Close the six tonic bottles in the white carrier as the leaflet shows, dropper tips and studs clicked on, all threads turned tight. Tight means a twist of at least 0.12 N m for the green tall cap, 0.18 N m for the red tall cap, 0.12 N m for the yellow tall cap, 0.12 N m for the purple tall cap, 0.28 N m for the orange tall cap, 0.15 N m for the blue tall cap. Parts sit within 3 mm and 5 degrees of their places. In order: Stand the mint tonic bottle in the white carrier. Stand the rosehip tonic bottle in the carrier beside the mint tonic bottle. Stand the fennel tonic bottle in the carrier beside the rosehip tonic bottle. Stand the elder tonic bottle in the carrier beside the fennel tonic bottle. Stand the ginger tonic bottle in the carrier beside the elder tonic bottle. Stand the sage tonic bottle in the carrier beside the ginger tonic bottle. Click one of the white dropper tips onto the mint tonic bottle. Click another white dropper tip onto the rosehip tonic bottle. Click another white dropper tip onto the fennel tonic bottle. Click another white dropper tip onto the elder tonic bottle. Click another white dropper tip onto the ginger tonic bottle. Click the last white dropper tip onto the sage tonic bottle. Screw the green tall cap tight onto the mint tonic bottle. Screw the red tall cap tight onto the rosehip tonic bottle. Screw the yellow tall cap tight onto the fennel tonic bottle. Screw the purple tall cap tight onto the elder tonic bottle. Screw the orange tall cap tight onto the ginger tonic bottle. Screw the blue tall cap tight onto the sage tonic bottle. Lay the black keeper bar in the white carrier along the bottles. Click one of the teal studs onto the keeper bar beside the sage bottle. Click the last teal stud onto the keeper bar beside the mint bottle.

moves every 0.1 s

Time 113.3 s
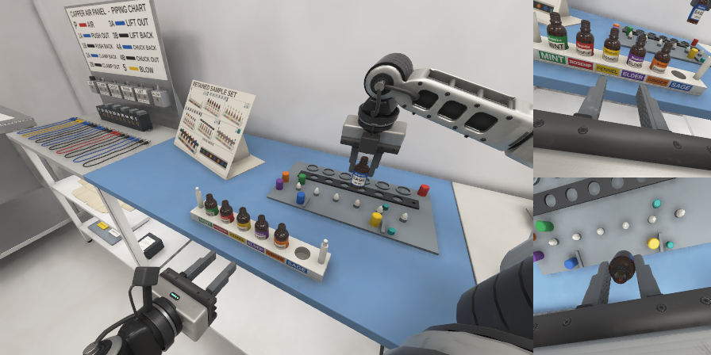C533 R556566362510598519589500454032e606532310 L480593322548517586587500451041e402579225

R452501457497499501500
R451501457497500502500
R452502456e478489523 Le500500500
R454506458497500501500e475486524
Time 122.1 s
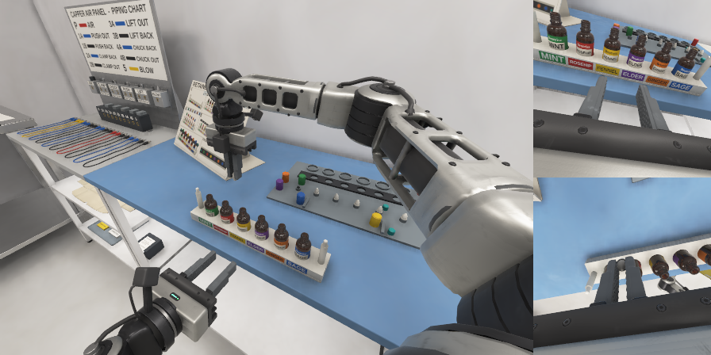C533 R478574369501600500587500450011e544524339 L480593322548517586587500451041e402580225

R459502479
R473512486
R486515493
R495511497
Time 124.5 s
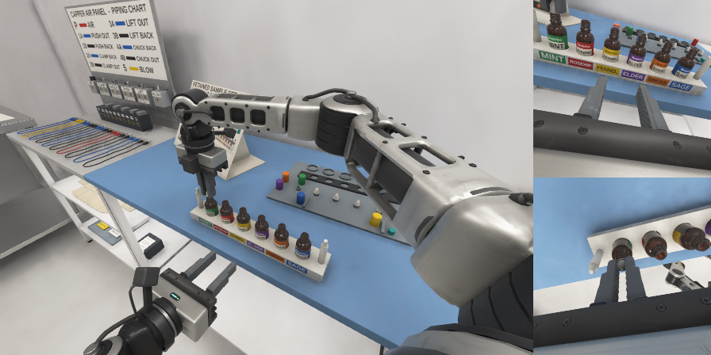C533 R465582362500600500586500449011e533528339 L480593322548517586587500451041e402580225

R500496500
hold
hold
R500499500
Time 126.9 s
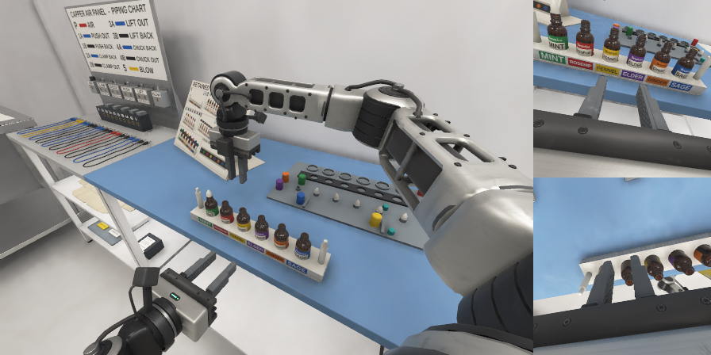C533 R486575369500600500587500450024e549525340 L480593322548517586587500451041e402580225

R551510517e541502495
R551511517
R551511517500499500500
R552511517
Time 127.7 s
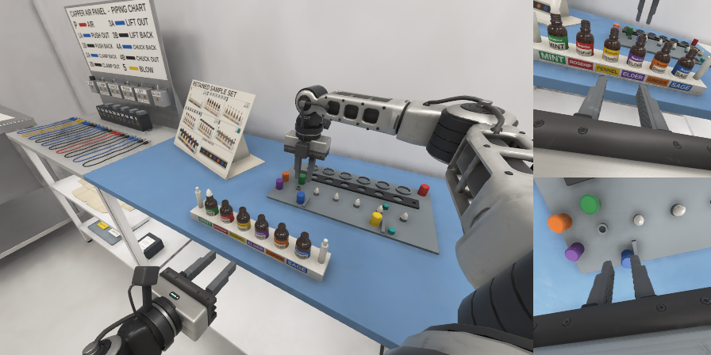C533 R531585384500600499588500453024e579530333 L480593322548517586587500451041e402579225

R538513513
R526515509
R514513505
R505509502
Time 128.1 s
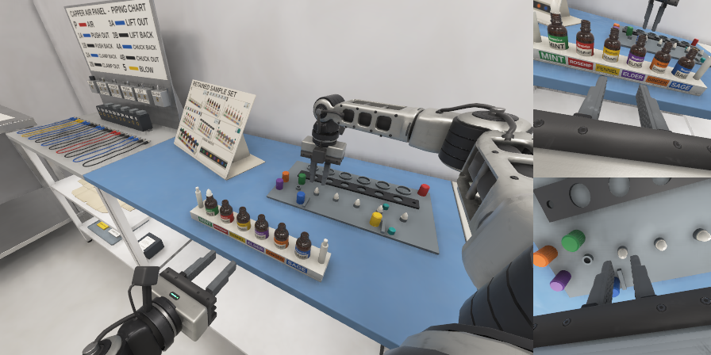C533 R541590388500600500588500452024e583532330 L480593322548517586587500451041e402579225

R501504500
hold
hold
R499506500
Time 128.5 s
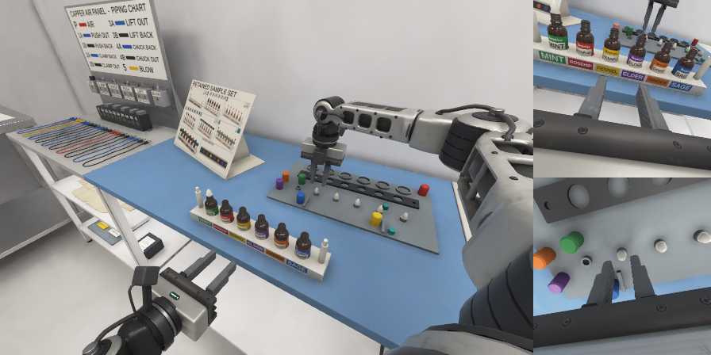C533 R541591388500600500588500453024e584532330 L480593322548517586587500451041e402579225

R499513500
R500516499
R500515500
R500510500
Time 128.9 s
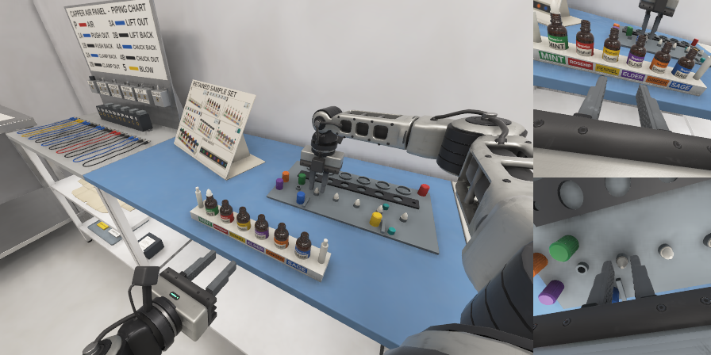C533 R541598388500600500588499452024e583534331 L480593322548517586587500451041e402579225

R500505500
R500502500
hold
hold
hold
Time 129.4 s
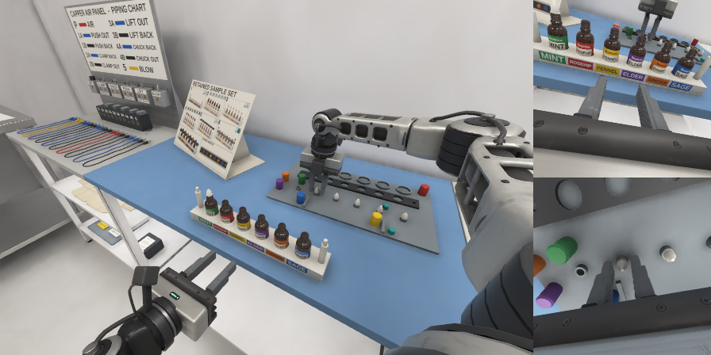C533 R541599388500600500588500452024e583534331 L480593322548517586587500451041e402579225

R500500500500500500476
hold
hold
hold
R500495500
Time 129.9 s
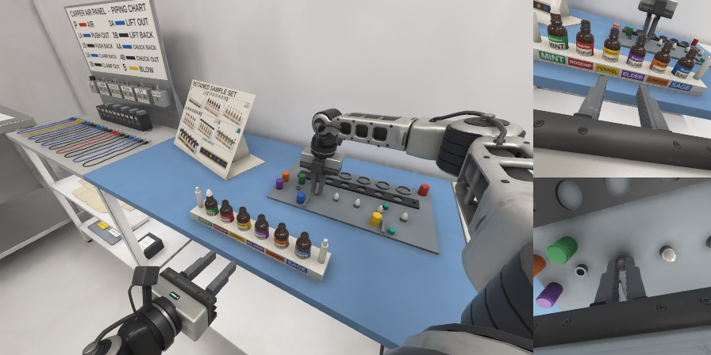C533 R541599388500600500588500452011e583534331 L480593322548517586587500451041e402579225

R500485500
R497475498
R490468495e499489500
R477469489e495488502
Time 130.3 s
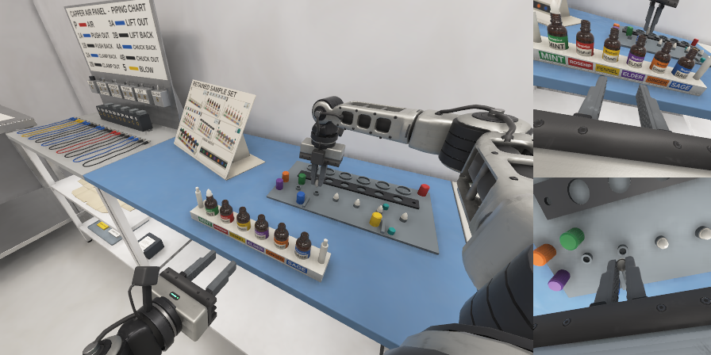C533 R539589387500600500588500452011e583532330 L480593322548517586587500451041e402579225

R461476481500500500500e490491505
R451482475500501500500e484494508
R447484474e478493510
R447485474e474493511
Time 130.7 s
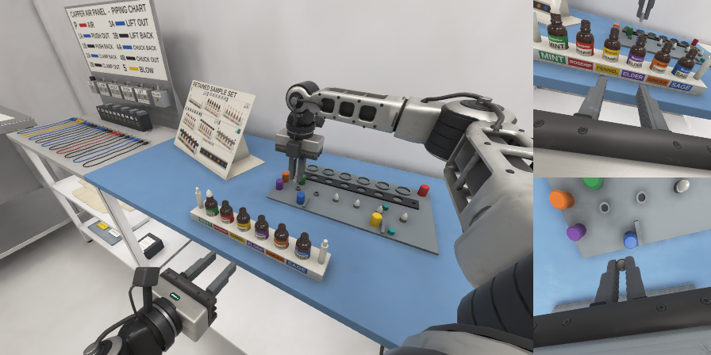C533 R519580377500600500588500452011e577528334 L480593322548517586587500451041e402579225

R446486474500501500500e470493511
R446486473e467492510
R446487473e463491509
R448491474499501501500
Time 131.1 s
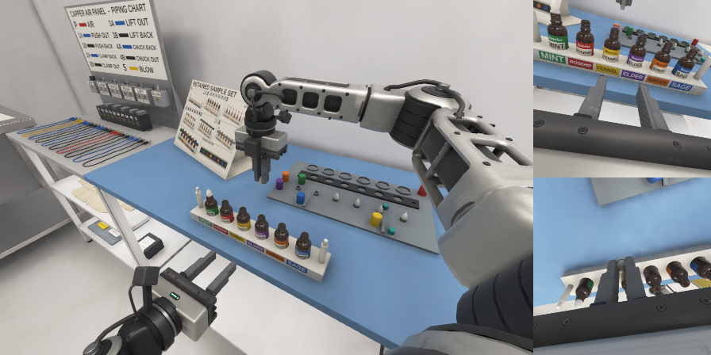C533 R496574365501600501587500451011e562524338 L480593322548517586587500451041e402579225

R449495475
R458503480500501500500
R471513486
R485515493
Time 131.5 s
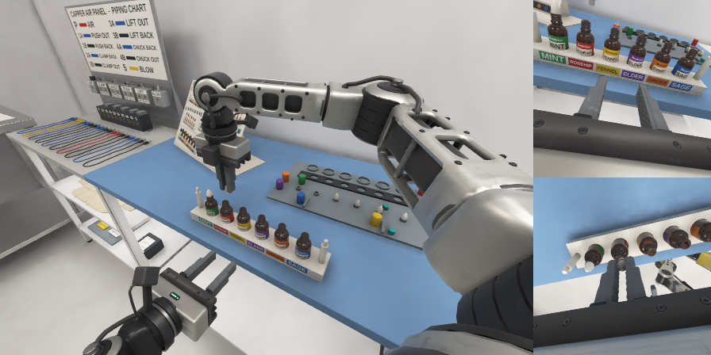C533 R478575356501600500586500450011e548524340 L480593322548517586587500451041e402579225

R495510498
R499504500
hold
hold
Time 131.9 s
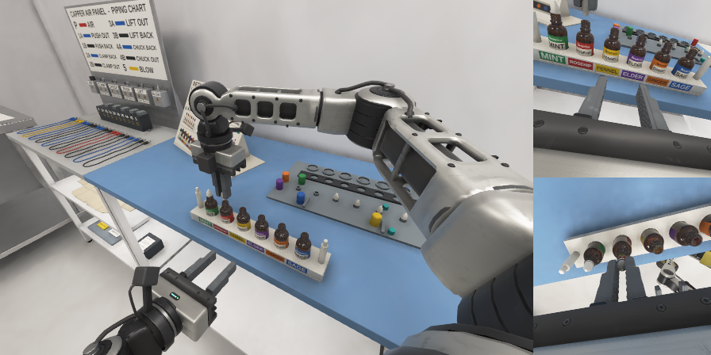C533 R476578356500600500586500450011e546525340 L480593322548517586587500451041e402579225

R501503500
R501507500
R500509500
R500509500
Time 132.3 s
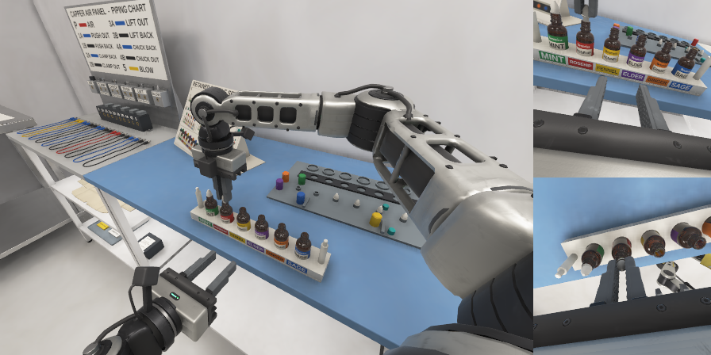C533 R476581356500600500586500450011e547526340 L480593322548517586587500451041e402579225

R500510500
R500511501
R501514501
R501517500
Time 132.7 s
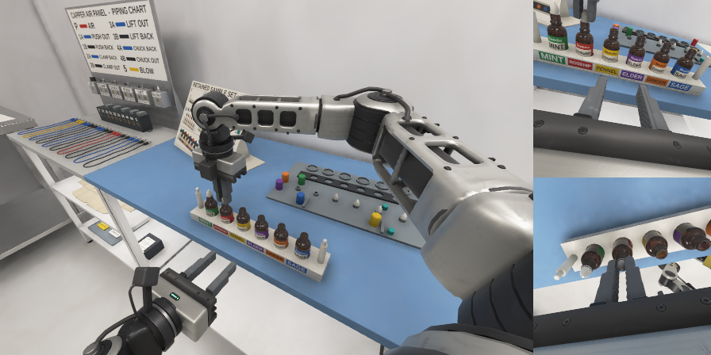C533 R476582356499600501586501450011e546527341 L480593323548517586587500451041e402580226

R501517500
hold
R501510500
R501504500
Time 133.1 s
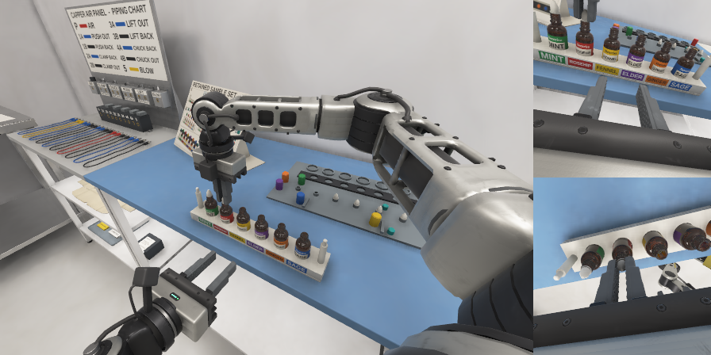C533 R476582356500600501586501450011e547527340 L480593323548517586587500451041e402579225

R501500500
R501496500
hold
R500497500
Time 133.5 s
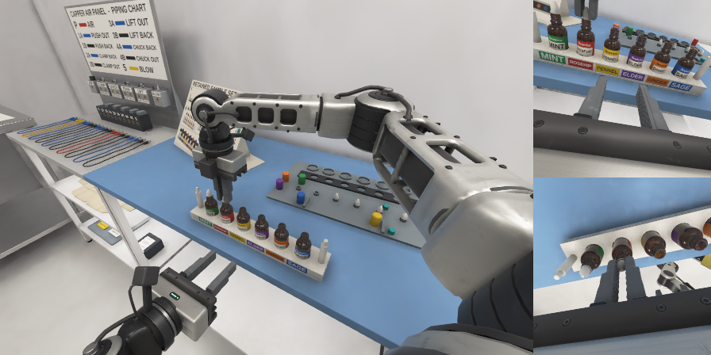C533 R476581356500600500586500450011e547527340 L480593322548517586587500451041e402579225

hold
hold
R500501500
R500503500
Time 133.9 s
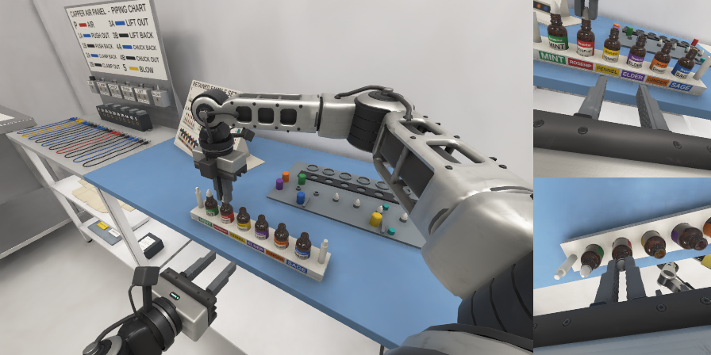C533 R476581356500600500586500450011e547527340 L480593322548517586587500451041e402579225

R500503500
hold
hold
R500500500500500500513
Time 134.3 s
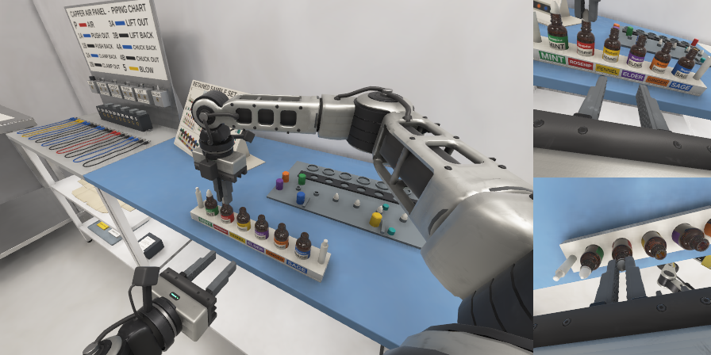C533 R476582356500600500586500450011e547527340 L480593322548517586587500451041e402579225

hold
hold
hold
R500499500
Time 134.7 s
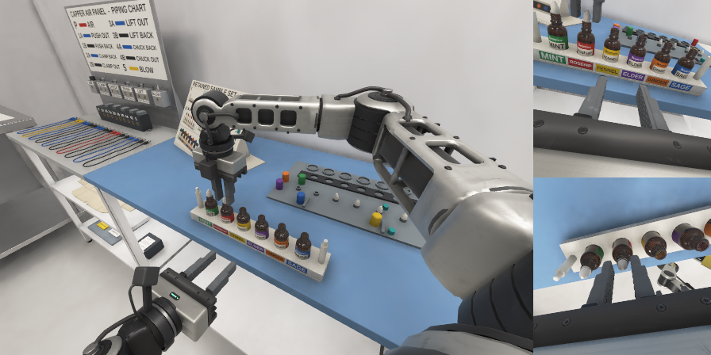C533 R476582356500600500586500450024e547527340 L480593322548517586587500451041e402579225

R500494500
R502487501
R511482504
R524482508
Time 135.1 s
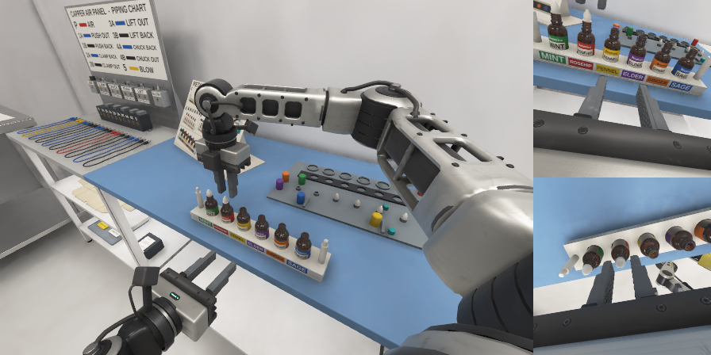C533 R480576357500600500586500450024e549525340 L480593322548517586587500451041e402579225

R539490512
R549499515500499500500
R553505517e545503491
R553509517500499500500e542504489
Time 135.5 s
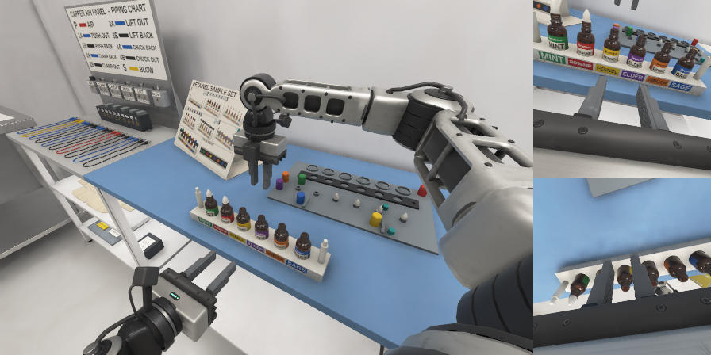C533 R501576364500600500587500450024e565526337 L480593322548517586587500451041e402579225

R553510517e539505487
R553511516
R552511517500499500500
R552512517
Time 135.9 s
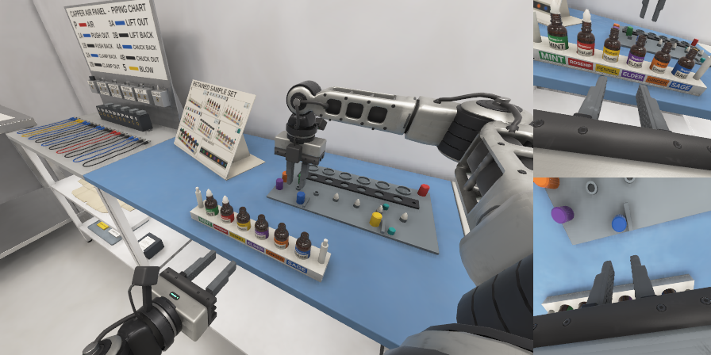C533 R524580371499600500587501452024e582528331 L480593322548517586587500451041e402579225

R552512517
R552512516500499499500
R549512515
R544512514
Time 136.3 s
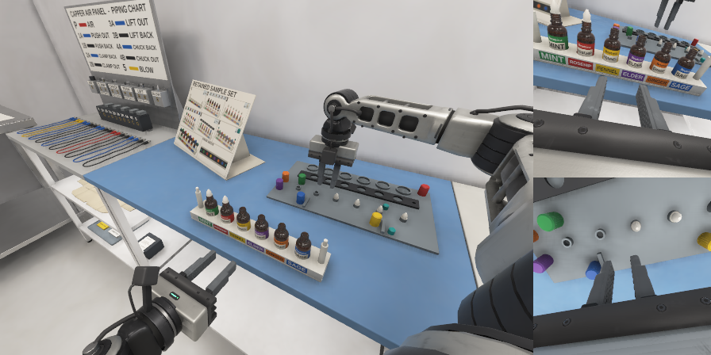C533 R546586378500600500588500452024e592531324 L480593322548517586587500451041e402579225

R533514511
R521515507
R510511503500500500500
R502506501
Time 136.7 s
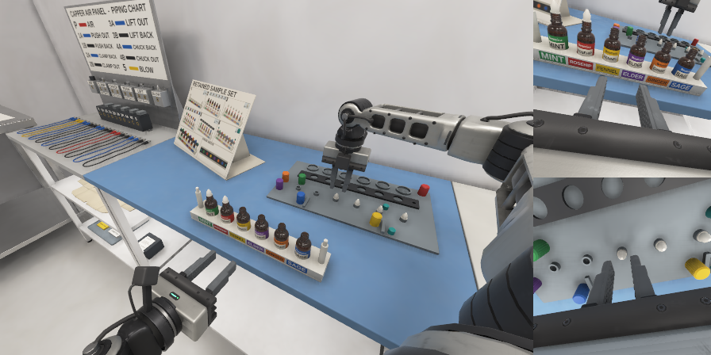C533 R554591381500600500588500453024e595532322 L480593322548517586587500451041e402579225

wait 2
R500500500
hold
R500501500
R500506500
R500512500
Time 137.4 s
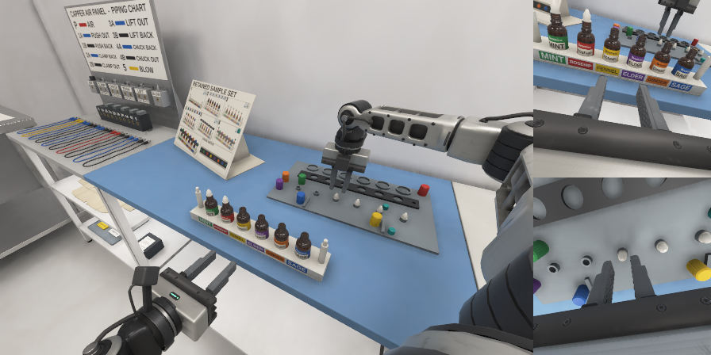C533 R554592381500600500588500453024e595533322 L480593322548517586587500451041e402579225

R500516500
R500515500
R500510500
R500505500
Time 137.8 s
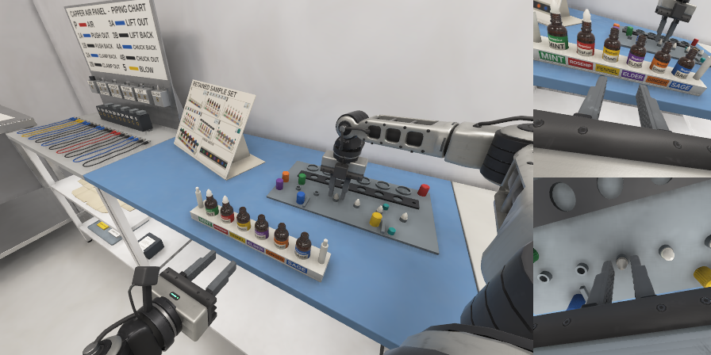C533 R554598381500600500588500452024e595534322 L480593322548517586587500451041e402579225

R500502500
hold
hold
R500500500500500500476
